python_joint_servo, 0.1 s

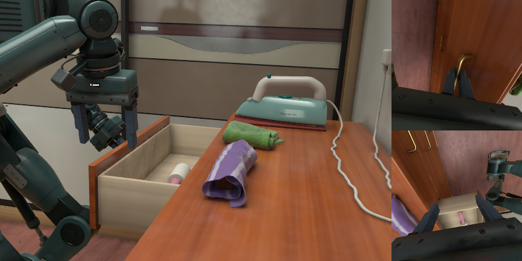R joints 41 40 -30 109 -111 112 -46, 435 -217 806, 0 21 -98, -100 -2 0, 80. L joints 23 67 -99 130 -34 -69 18, 281 251 614, 73 0 -69, 69 0 73, 10. Torso joints 267. Base. Camera 738 -847 993, -22 95 -24, 97 23 4
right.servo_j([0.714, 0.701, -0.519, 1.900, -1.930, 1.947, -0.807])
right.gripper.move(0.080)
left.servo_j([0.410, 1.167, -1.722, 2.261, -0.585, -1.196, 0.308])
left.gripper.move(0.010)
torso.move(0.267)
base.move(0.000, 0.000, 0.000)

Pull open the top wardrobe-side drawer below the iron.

right.servo_j([0.714, 0.701, -0.519, 1.900, -1.932, 1.946, -0.807])
left.servo_j([0.372, 1.172, -1.746, 2.283, -0.624, -1.225, 0.321])
left.gripper.move(0.000)
